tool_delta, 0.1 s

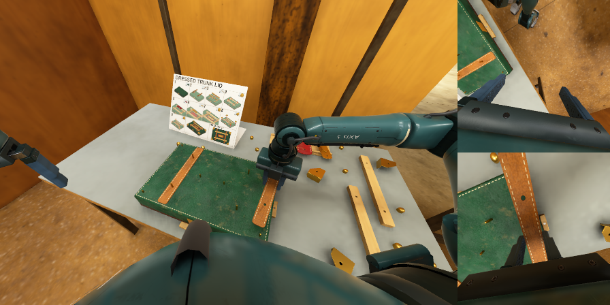R 139 415 275, 2 100 -1, 90 -2 -44, 35. L -375 243 138, 0 100 1, -87 0 -49, 110. Base. Head -10 45. Camera 547, 0 71 71, 100 0 0

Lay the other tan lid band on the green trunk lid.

R486452506501500491465 L500500500 B500500500 E500500
